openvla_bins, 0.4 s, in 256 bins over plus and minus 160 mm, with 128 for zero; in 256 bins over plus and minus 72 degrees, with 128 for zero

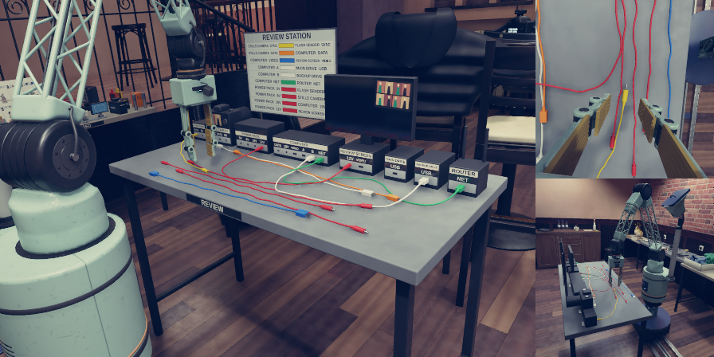R -217 -89 1382, 7 93 35, -77 28 -58, 56. Base. Camera 466, -8 -93 -36

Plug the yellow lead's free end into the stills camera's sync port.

128 140 133 128 128 128 29 128 128 128
